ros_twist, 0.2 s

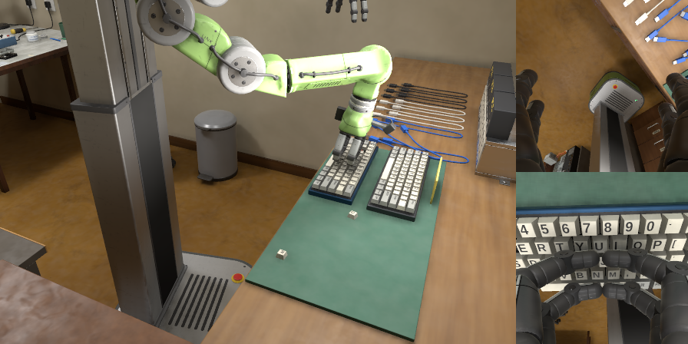R 465 19 844, -13 3 -99, -24 -97 0, 2, tips 18 -9 129, 18 8 129, -18 7 129, -18 -8 129. L 425 476 1115, 0 0 -100, 56 -83 0, 126, tips 18 74 147, 18 -74 147, -18 -74 147, -18 74 147. Base. Camera 429 -938 1378, -17 84 -52, 98 20 0

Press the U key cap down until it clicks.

right_twist: {linear: {x: 0.000, y: -0.001, z: -0.005}, angular: {x: 0.00, y: 0.00, z: 0.00}}
right_gripper: {position: 0.001}
right_thumb: {thumb_x: 0.000, thumb_y: -0.012, thumb_z: 0.009}
right_index: {index_x: 0.000, index_y: 0.019, index_z: 0.013}
right_middle: {middle_x: 0.000, middle_y: 0.023, middle_z: 0.015}
right_ring: {ring_x: 0.000, ring_y: -0.023, ring_z: 0.014}
left_twist: {linear: {x: 0.000, y: 0.000, z: 0.000}, angular: {x: 0.00, y: 0.00, z: 0.00}}
left_gripper: {position: 0.126}
left_thumb: {thumb_x: 0.000, thumb_y: 0.000, thumb_z: 0.000}
left_index: {index_x: 0.000, index_y: 0.000, index_z: 0.000}
left_middle: {middle_x: 0.000, middle_y: 0.000, middle_z: 0.000}
left_ring: {ring_x: 0.000, ring_y: 0.000, ring_z: 0.000}
cmd_vel: {linear: {x: 0.000, y: 0.000}, angular: {z: 0.00}}
